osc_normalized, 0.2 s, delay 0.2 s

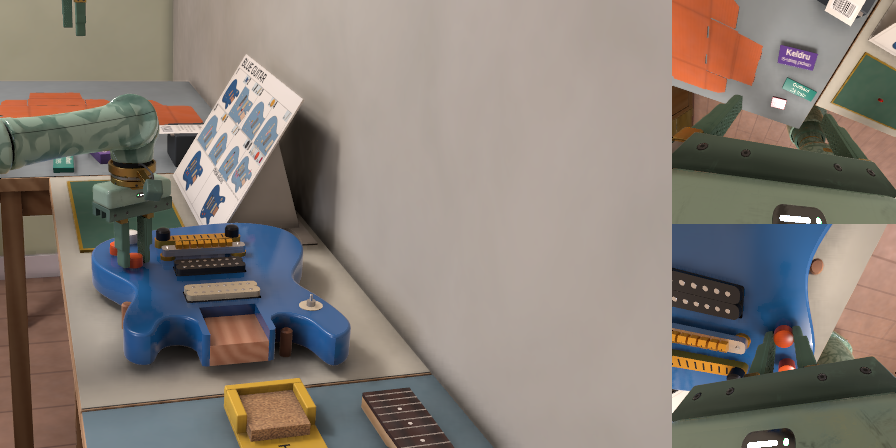R 376 -512 72, 1 -1 -100, -96 -29 -1, 25. L 487 321 293, 0 0 -100, 0 -100 0, 110. Base. Camera -7 -1820 627, 46 82 -34, 88 -47 7

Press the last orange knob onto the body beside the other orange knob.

[0.001, -0.001, 0.074, 0.000, 0.000, 0.000, 0.72, 0.000, 0.000, 0.000, 0.000, 0.000, 0.000, -1.00, 0.000, 0.000, 0.000]
